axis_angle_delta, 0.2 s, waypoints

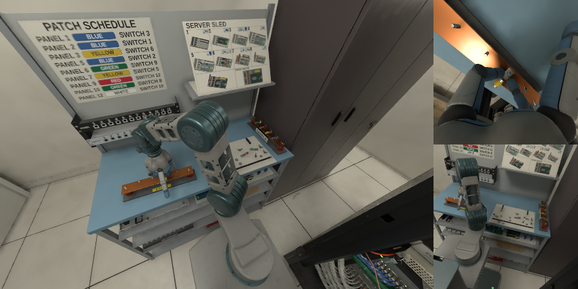R 483 232 73, 0 0 -100, 1 -100 0, 13, tips 0 -16 157, 124 0 138, 0 16 157, -123 0 138. Base. Camera 16 134 675, 67 -25 -70, -35 -94 0

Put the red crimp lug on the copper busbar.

position: 0.0 0.0 0.2; gripper: 1.4; thumb: 0.0 0.1 0.0; index: 0.0 0.0 0.0; middle: 0.0 0.0 0.0; ring: 0.0 0.0 0.0
base: 0.0 0.0 0.0
